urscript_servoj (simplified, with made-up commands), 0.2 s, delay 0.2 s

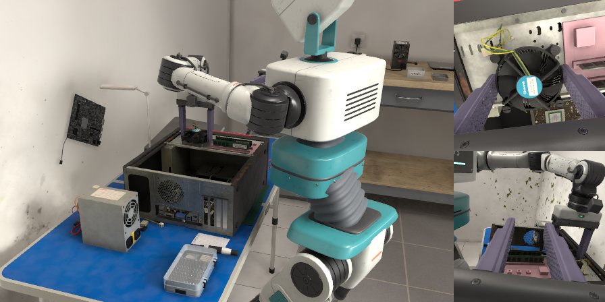R joints 84 62 -97 71 1 94 -103, 446 -224 354, -23 97 0, 97 23 0, 42. L joints 99 6 -103 65 -77 83 -9, 533 12 189, -1 0 -100, -92 -39 0, 91. Torso joints 314. Base. Camera -555 1032 739, 63 -68 -38, -73 -68 1
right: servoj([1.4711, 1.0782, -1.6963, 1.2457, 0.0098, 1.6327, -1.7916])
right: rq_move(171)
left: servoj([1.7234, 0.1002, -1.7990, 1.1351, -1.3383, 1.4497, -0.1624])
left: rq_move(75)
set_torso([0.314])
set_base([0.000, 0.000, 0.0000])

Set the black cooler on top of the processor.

right: rq_move(202)
left: servoj([1.7839, 0.1001, -1.7626, 1.1218, -1.3032, 1.5174, -0.1714])
left: rq_move(115)
set_base([0.000, 0.000, 0.0002])
